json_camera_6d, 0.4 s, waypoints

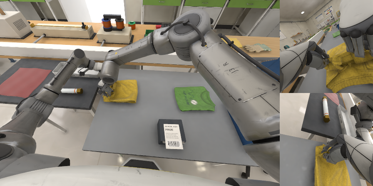R -186 10 688, 21 60 77, -81 -33 48, 0, tips 19 53 131, 30 64 136, 6 62 135, -11 56 131. L -187 -99 770, 36 60 71, -92 36 15, 0, tips 20 -59 129, 27 -65 138, 6 -52 133, -11 -52 131. Base. Head 6 53. Camera 617, 0 -60 -80
{"right": {"position": [-0.186, 0.010, 0.688], "rotation": [-0.549, 0.724, -0.418, -0.809, -0.335, 0.482], "gripper": 0.000, "thumb": [0.019, 0.053, 0.131], "index": [0.030, 0.064, 0.136], "middle": [0.006, 0.062, 0.135], "ring": [-0.011, 0.056, 0.131]}, "left": {"position": [-0.187, -0.099, 0.770], "rotation": [0.165, 0.710, -0.684, -0.919, 0.362, 0.154], "gripper": 0.000, "thumb": [0.020, -0.059, 0.129], "index": [0.027, -0.065, 0.138], "middle": [0.006, -0.052, 0.133], "ring": [-0.011, -0.052, 0.131]}, "base": [0.000, 0.000, 0.000], "head": [0.099, 0.919]}

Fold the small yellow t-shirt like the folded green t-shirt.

{"right": {"position": [-0.188, 0.021, 0.704], "rotation": [-0.548, 0.726, -0.415, -0.807, -0.328, 0.491], "gripper": 0.000, "thumb": [0.022, 0.081, 0.114], "index": [0.021, 0.039, 0.125], "middle": [0.006, 0.049, 0.129], "ring": [-0.011, 0.056, 0.131]}, "left": {"position": [-0.189, -0.087, 0.786], "rotation": [0.164, 0.709, -0.686, -0.917, 0.366, 0.160], "gripper": 0.000, "thumb": [0.019, -0.063, 0.127], "index": [0.022, -0.045, 0.131], "middle": [0.006, -0.052, 0.133], "ring": [-0.011, -0.051, 0.131]}, "base": [0.000, 0.000, 0.000], "head": [0.099, 0.918]}
